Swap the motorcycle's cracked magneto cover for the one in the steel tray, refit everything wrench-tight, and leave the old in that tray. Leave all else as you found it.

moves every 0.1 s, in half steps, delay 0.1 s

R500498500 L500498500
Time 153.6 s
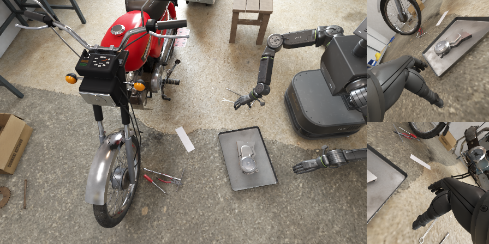C562 R577843453500600500400500493081t513490603i518589604m503590605r489590602l476588586e622767520 L648839345500600500600500507081t513510603i518411604m503411605r489410602l476412586e744798359

B501503501
B505512503
B509526505
B514539508
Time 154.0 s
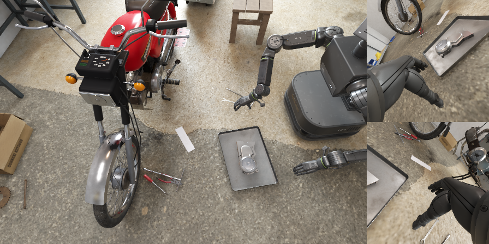C562 R576842449500600500400500492081t513490603i518589604m503590605r489590602l476588586e621767518 L648838342500600500600500508081t513510603i518411604m503411605r489410602l476412586e744798357

B517549510
B521558509
B521569501
B521573502
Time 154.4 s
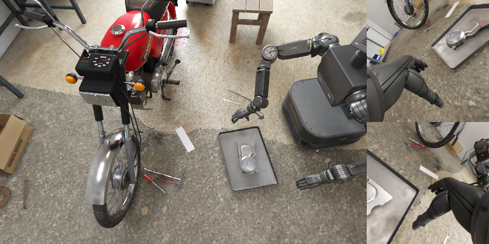C562 R571842424500600500401500488081t513490603i518589604m503590605r489590602l476588586e613767497 L647838320500600500599500512081t513510603i518411604m503411605r489410602l476412586e743798343

B523566511
B522556514
B519547513
B515537511
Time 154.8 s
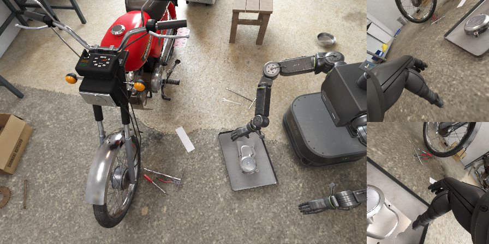C562 R566843393500600500401500486081t513490603i518589604m503590605r489590602l476588586e607767466 L644839291501600501599499514081t513510603i518411604m503411605r489410602l476412586e739798313

B511526508
B506514505
hold
hold
